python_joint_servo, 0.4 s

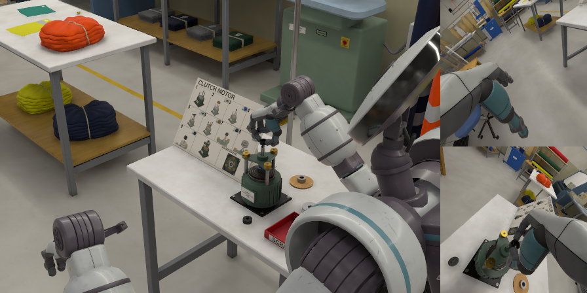R joints 58 26 1 100 26 -97 4, 789 -390 993, -1 0 -100, 100 0 -1, 11, tips 24 36 133, 26 78 136, 9 56 78. L joints 40 39 11 120 41 -99 11, 635 436 1001, 0 0 -100, -100 0 0, 119, tips 21 13 152, 30 -130 154, 6 -130 154. Torso joints 469. Base. Camera -319 856 1924, 63 -60 -49, -69 -73 0
right.servo_j([1.014, 0.457, 0.015, 1.749, 0.459, -1.692, 0.067])
right.gripper.move(0.011)
right.move_thumb(0.024, 0.036, 0.133)
right.move_index(0.026, 0.078, 0.136)
right.move_middle(0.009, 0.056, 0.078)
left.servo_j([0.690, 0.682, 0.197, 2.103, 0.714, -1.724, 0.193])
left.gripper.move(0.119)
left.move_thumb(0.021, 0.013, 0.152)
left.move_index(0.030, -0.130, 0.154)
left.move_middle(0.006, -0.130, 0.154)
torso.move(0.469)
base.move(0.000, 0.000, 0.000)

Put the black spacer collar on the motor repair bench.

right.servo_j([0.983, 0.522, 0.097, 1.799, 0.533, -1.738, 0.033])
right.gripper.move(0.000)
right.move_thumb(0.024, 0.040, 0.132)
right.move_index(0.027, 0.073, 0.133)
right.move_middle(0.009, 0.055, 0.078)
left.servo_j([0.690, 0.682, 0.196, 2.105, 0.713, -1.726, 0.194])
